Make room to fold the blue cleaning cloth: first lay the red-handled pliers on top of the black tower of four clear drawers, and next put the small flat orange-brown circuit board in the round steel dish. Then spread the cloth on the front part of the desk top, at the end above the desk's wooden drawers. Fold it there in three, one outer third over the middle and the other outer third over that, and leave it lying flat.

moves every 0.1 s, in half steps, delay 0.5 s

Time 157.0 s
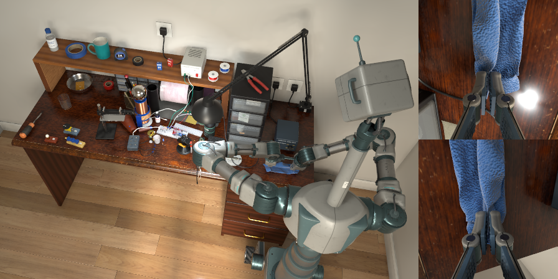C551 R618878512496594535515466593001e693795491 L589878518514594532485534407002e503819487

R499498489
R499498494500500500500
L501498497
R503496496498500501500 L502498495498500501500
R499498483486500502500 L500498482486500502500e505490506
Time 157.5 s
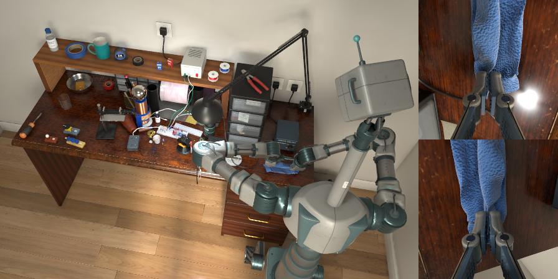C551 R618878512497594535515466593002e693795491 L589878517514594532485534407004e503819487

R497496470471500505500 L497494470471500505500
R499482474465500506500 L497480475465500506500
R499468483465500506503e516498497 L500466482465500506500
R498464492470506507503 L502462490471494505500
R501470497478516506508 L503468496478486504510
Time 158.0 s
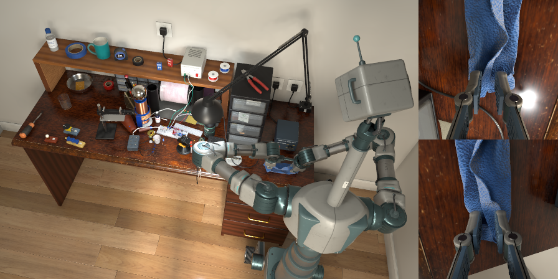C551 R618878511497594535516466593016e693795491 L588878516514594532485534407016e503820486

R503480501486536504500 L504478500486466502500
R504486503490554502509 L503486501490444502515
R503488501492564502500e497490499 L503488501494436501500
R502486504495566503509 L504488503494434501510
R502488504495566503500 L504488503494434501500
